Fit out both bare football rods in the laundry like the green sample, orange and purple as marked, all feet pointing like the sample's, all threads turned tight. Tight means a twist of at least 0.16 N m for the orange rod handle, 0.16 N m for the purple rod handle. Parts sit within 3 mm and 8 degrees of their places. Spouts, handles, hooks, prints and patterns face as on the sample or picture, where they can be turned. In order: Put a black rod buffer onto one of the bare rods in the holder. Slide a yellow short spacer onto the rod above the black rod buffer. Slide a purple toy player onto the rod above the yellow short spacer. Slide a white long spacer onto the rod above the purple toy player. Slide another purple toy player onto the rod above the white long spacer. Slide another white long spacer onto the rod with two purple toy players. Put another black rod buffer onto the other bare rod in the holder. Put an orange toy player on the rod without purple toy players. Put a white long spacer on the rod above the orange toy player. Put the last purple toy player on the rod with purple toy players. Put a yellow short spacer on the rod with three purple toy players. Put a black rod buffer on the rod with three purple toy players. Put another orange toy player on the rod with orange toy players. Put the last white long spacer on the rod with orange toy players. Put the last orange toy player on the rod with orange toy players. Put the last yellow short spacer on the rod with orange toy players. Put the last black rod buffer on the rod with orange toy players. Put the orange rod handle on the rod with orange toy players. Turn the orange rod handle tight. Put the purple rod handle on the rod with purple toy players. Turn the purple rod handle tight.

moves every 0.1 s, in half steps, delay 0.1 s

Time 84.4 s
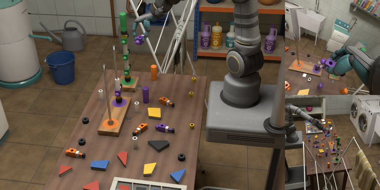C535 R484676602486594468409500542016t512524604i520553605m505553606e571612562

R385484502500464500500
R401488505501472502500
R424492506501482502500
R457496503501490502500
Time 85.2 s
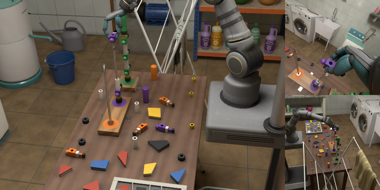C535 R461674602494594465402500518016t512524604i520553605m505553606e557620576

R497528505501500502500
R497536505
R499536503
R501534502
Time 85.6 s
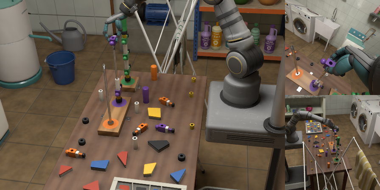C535 R461679603493594466402500518016t512524604i520553605m505553606e556621577

R500540500
R500566500
R498594501
R499622503498500501500
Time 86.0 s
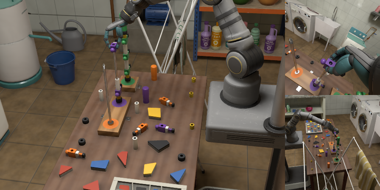C535 R461690603493594466402500518017t512524604i520553605m505553606e555623580

R498630501
R498626501
R498612501
R500584500
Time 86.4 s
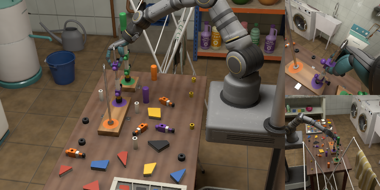C535 R461712603493593465402499518017t512524604i520553605m505553606e551630587

R500558500
R500530500
hold
hold
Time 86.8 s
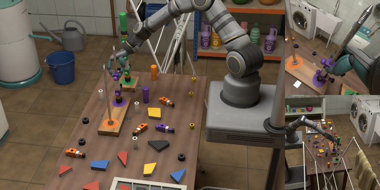C535 R461720603493593465402499518017t512524604i520553605m505553606e550634590

hold
R498500501t501509498i500496499m500496499
R498502501t500499500i500499500m500499500
Ri500501500m500501500
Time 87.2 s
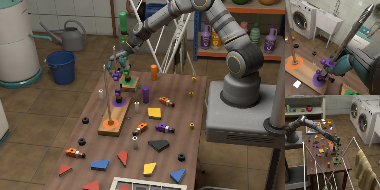C535 R461720603493593465402499518019t512522605i520553605m505553606e550634590

Rt500499500i500502500m500502500
R501500502t500499500i500503500m500503500
R501498504t500498500i500503500m500503500
R502494512t500493500i500508500m500509500
R502488520
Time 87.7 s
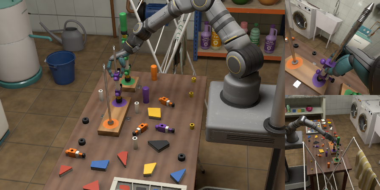C535 R461720604493593465402499518024t512520605i520556605m505556606e550634590

R505478530t500496500
R511470532m500502499
R525466532500496500500
R545472523500490500500
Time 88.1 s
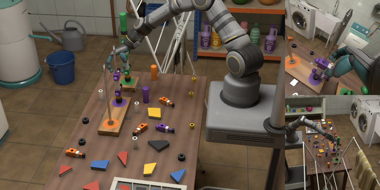C535 R463715609493593465402499518035t512515605i520563605m505563605e551633591

R572486495500478500500
R587502463500470500500
R582526429502464499500
R561544409502462499500
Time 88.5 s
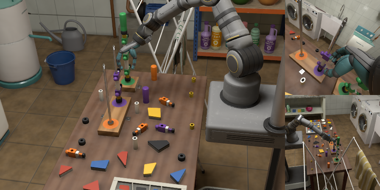C535 R477715605498594465400499503035t512515605i520563605m505563605e559628590

R531560395502462499500
R506566391502462499500
R491566387502462499500
R482562386502460499500
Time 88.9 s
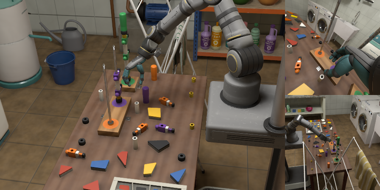C535 R480726586506594467402499479035t512515605i520563605m505563605e557630592

R479558385502458499500
R479556383503458501500
R479554383503460501500
R479554383503460501500
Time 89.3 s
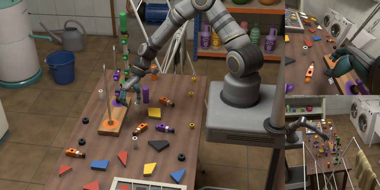C535 R477736566514595471411499455035t512515605i520563605m505563605e547637592

R481554389503462501500
R484550398503466501500
R488540418503474501500
R492530442501482502500
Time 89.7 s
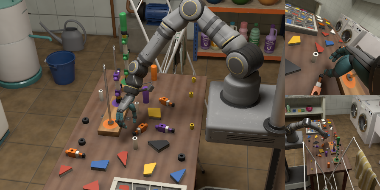C535 R474745547519595476422500437035t512515605i520563605m505563605e536645588

R496516468
hold
R499500498500500500500
hold
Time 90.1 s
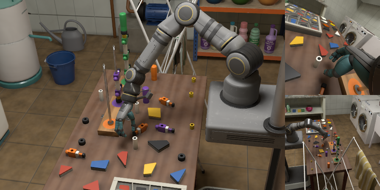C535 R474748543520595477425500434035t512515605i520563605m505563605e534647587

hold
R513512487
R525524473
R531534465
R528536470
